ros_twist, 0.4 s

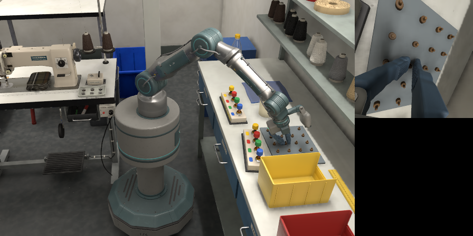R 681 -233 24, 35 24 -91, 90 19 39, 11. Camera 357 -1580 1025, -10 82 -56, 99 12 0

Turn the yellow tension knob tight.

twist: {linear: {x: 0.098, y: 0.022, z: -0.001}, angular: {x: 0.00, y: 0.00, z: 0.00}}
gripper: {position: 0.010}
